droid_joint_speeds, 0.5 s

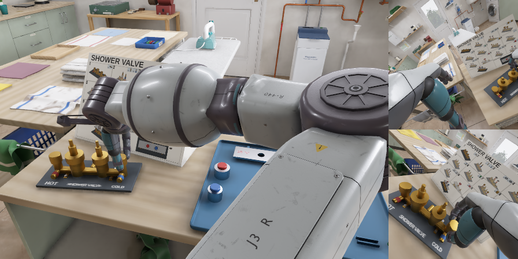R joints 147 35 -108 112 69 -61 69, 750 2 70, -1 0 -100, 96 29 -1, 30, tips 22 32 153, 34 83 155, 9 83 154. L joints 133 67 -57 113 81 -98 42, 673 348 314, 0 0 -100, -100 0 0, 119, tips 21 14 152, 30 -130 154, 6 -130 154. Torso joints 273. Camera 165 -341 547, 84 19 -51, 22 -98 -1

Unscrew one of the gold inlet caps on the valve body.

[0.03, -0.45, -0.03, -0.24, 0.25, -1.05, 1.68, 0.75, 0.000, 0.002, -0.001, -0.002, -0.001, 0.001, 0.000, 0.000, 0.000, 0.00, 0.00, 0.00, 0.00, 0.00, 0.00, 0.00, 0.00, 0.000, 0.000, 0.000, 0.000, 0.000, 0.000, 0.000, 0.000, 0.000, 0.000]
